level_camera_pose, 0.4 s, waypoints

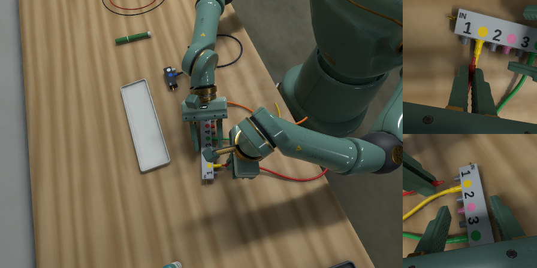R -54 640 230, 3 64 -77, -100 0 -4, 52. L 4 640 176, -27 96 -1, -4 0 100, 6. Camera 676, -10 92 38, 99 11 0
R486660308503564423400500496052 L501660294473596499496500600006

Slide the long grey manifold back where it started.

R485659326503564423400500496052 L500660317474597499496500600000
